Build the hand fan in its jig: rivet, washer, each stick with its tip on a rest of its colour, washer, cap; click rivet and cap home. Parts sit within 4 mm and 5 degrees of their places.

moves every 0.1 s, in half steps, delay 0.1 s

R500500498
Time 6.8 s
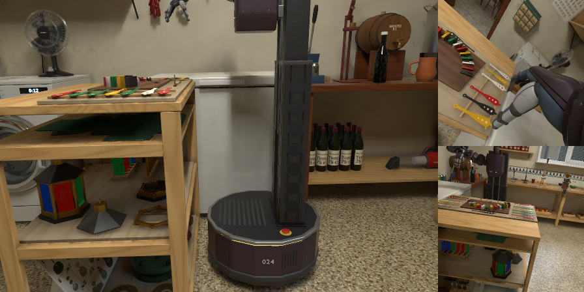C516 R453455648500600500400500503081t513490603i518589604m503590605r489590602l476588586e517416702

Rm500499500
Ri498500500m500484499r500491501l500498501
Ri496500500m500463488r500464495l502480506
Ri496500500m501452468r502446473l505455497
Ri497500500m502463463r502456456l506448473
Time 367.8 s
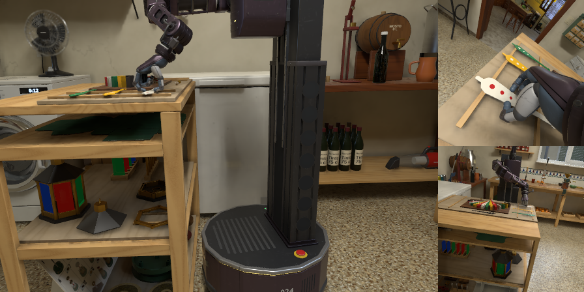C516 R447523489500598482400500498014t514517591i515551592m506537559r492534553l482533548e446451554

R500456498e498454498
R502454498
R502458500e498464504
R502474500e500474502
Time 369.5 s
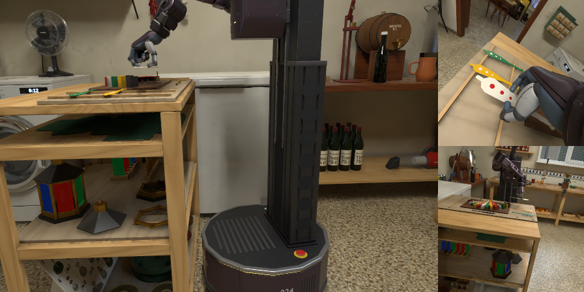C516 R438505508496598483403500524014t514517591i515551592m506537559r492534552l482534547e446423565

R438500644502556498500e492486595
R438502644504556498500e501478584
R440500638504554500500e506476576
R443498630504552500500e506488574
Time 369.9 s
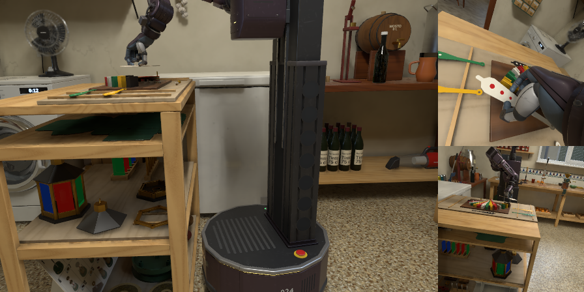C516 R424505539491599487421501561014t514517591i515551592m506537559r492534552l482534547e446419582

R454504609502544500500e504500566
R465510584502532500500
R479514549502520500500
R491514523
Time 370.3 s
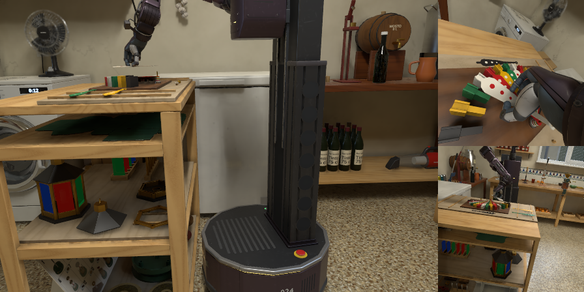C516 R417507556489599490436501577014t514517591i515551592m506537559r492534552l482534547e446420592

R498510506
hold
hold
hold
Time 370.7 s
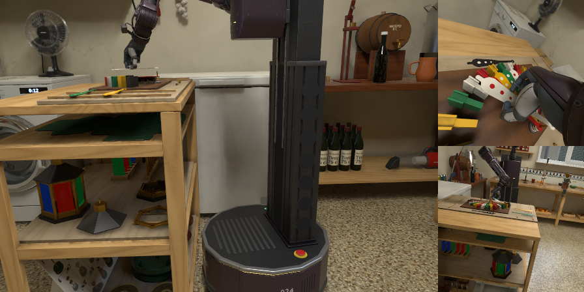C516 R416508558489599491438500579014t514517591i515551592m506537559r492534552l482534547e446421592

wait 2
R504498496
hold
R502498496
hold
R502498498
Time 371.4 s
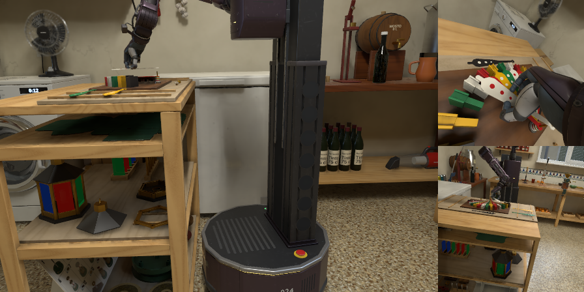C516 R416508558489599491438500579014t514517591i515551592m506537559r492534552l482534547e446421592

hold
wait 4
R502506500
R502512500500502502500
R500514500
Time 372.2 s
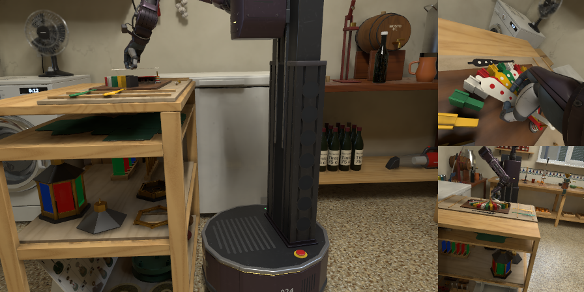C516 R416509558488599491438500579014t514517591i515551592m506537559r492534552l482534547e446421592

R500512498
R502514498
R504518498
hold
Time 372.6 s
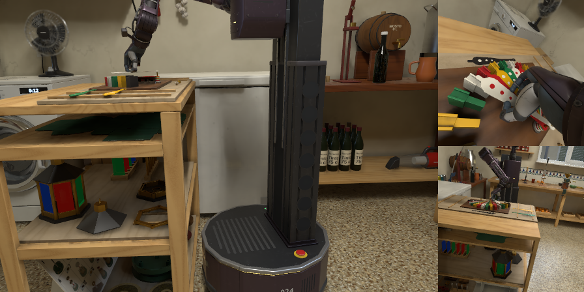C516 R416512558488599491439500579014t514517591i515551592m506537559r492534552l482534547e445424591

R502506498
hold
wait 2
R502502498500498500500
R502508498
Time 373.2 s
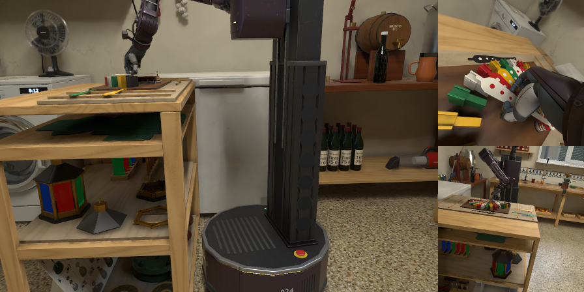C516 R416514558488599491438500579014t514517591i515551592m506537559r492534552l482534547e444425591

R502510500
R502510500
hold
R502502498
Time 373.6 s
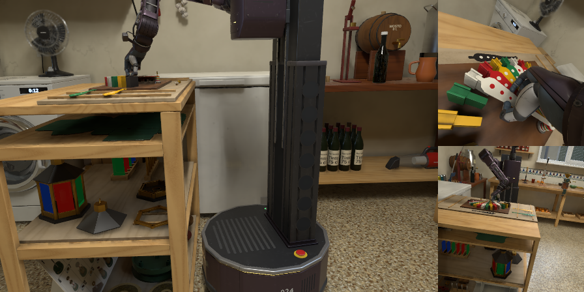C516 R416515558488599491438500579014t514517591i515551592m506537559r492534552l482534547e444426591

hold
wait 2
Rt499501500i500498499
Rt501500500i500499500
Rt500498500i500502500
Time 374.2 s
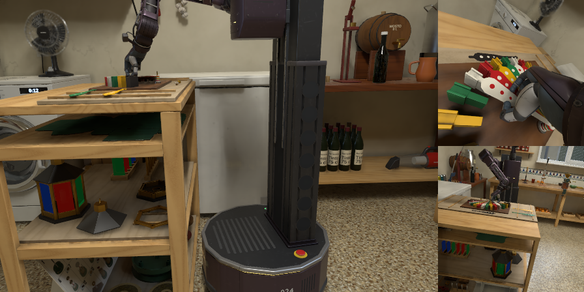C516 R416515558488599491438500579014t513517591i515551592m506537559r492534552l482534547e444426591

Rt500495500i500505500
Rt498491500i498515499m500500501r500500501l500500501
Rt499496499i498513499m500500502r500500502
Rt500501499i499508499m500500503l500500501
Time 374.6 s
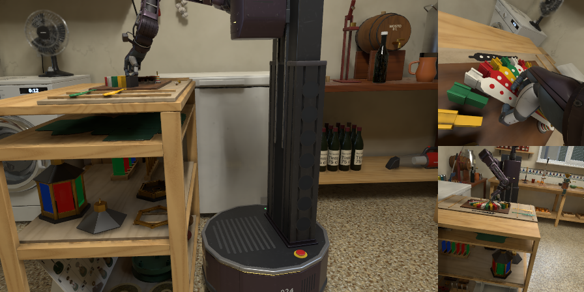C516 R416515558488599491438500579027t512510591i513563592m506537559r492534553l482534548e444426591

Rr500500502l500500501
Rm500500502r500500502l500500501
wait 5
R502494498
R502486498
